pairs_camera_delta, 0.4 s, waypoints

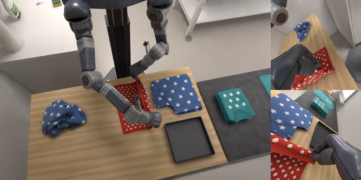R 100 172 924, -1 39 92, 100 -8 5, 0, tips 15 41 125, 21 52 126, 3 49 126, -13 47 122, -28 49 109. L 2 -104 1033, -1 40 92, 95 -27 13, 0, tips 13 -49 121, 21 -45 124, 5 -53 127, -13 -47 121, -28 -49 110. Base. Camera 1852, 1 -40 -92

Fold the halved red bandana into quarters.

R: position x=-18 y=+12 z=+7 rotation rx=-0.2 ry=+0.4 rz=-0.1 thumb thumb_x=+5 thumb_y=+42 thumb_z=-25 index index_x=-2 index_y=-23 index_z=-12 middle middle_x=+3 middle_y=-13 middle_z=-7 ring ring_x=+0 ring_y=+0 ring_z=+0 little little_x=+0 little_y=+0 little_z=+0 | L: position x=-2 y=+13 z=+15 rotation rx=+0.1 ry=-0.5 rz=-0.2 thumb thumb_x=+7 thumb_y=-30 thumb_z=-19 index index_x=-3 index_y=+19 index_z=-10 middle middle_x=+0 middle_y=+17 middle_z=-9 ring ring_x=+0 ring_y=+0 ring_z=+0 little little_x=+0 little_y=+0 little_z=+0 | base forward=+0 left=+1 turn_left=+0.0
